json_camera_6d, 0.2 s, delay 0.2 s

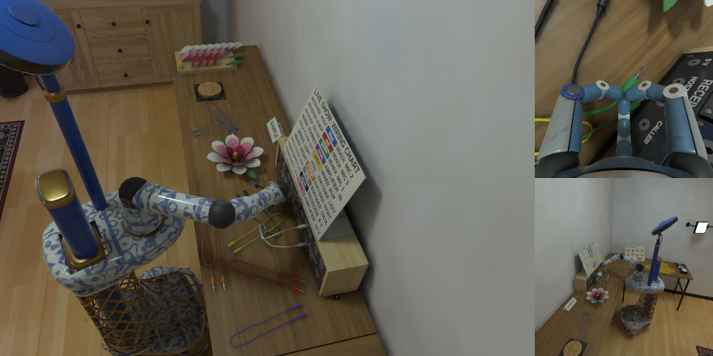R 19 83 1808, -13 14 98, 80 -57 19, 5, tips 0 -11 132, 9 5 130, -8 5 132. Base. Camera 1430, 5 -67 -74
{"arm": {"position": [0.019, 0.083, 1.808], "rotation": [-0.582, -0.812, 0.042, 0.803, -0.566, 0.188], "gripper": 0.005, "thumb": [0.000, -0.011, 0.132], "index": [0.009, 0.005, 0.130], "middle": [-0.008, 0.005, 0.132]}, "base": [0.000, 0.000, 0.000]}

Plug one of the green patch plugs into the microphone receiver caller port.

{"arm": {"position": [0.022, 0.047, 1.768], "rotation": [-0.582, -0.812, 0.041, 0.802, -0.566, 0.189], "gripper": 0.000, "thumb": [0.000, -0.005, 0.128], "index": [0.004, 0.002, 0.127], "middle": [0.002, 0.000, 0.125]}, "base": [0.000, 0.000, 0.000]}
